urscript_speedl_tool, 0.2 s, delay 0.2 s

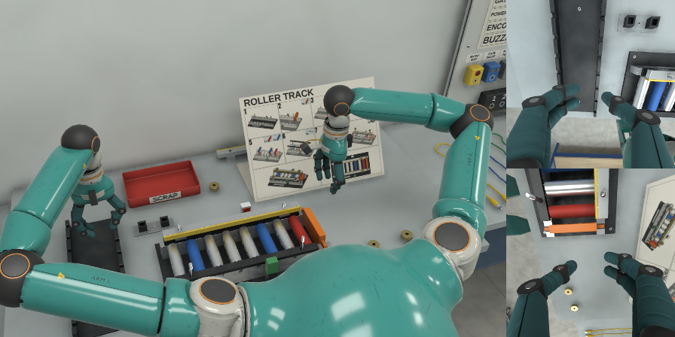R 194 830 1001, -1 100 1, -31 -1 95, 39, tips 0 -29 145, 12 28 146, -12 27 146. L -339 830 836, 0 100 0, 95 0 31, 31, tips 0 25 145, 12 -24 147, -12 -24 147. Base. Camera 1003, 0 62 78, 100 0 0

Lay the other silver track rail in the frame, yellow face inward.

speedl(in_tool([0.000, 0.000, 0.000, 0.00, 0.00, 0.00]), a=5) # right
rq_move(175) # right
set_thumb([0.000, 0.000, 0.000]) # right
set_index([0.000, 0.000, 0.000]) # right
set_middle([0.000, 0.000, 0.000]) # right
speedl(in_tool([0.000, 0.000, 0.000, 0.00, 0.00, 0.00]), a=5) # left
rq_move(191) # left
set_thumb([0.000, 0.000, 0.000]) # left
set_index([0.000, 0.000, 0.000]) # left
set_middle([0.000, 0.000, 0.000]) # left
set_base([0.183, 0.139, -0.01])
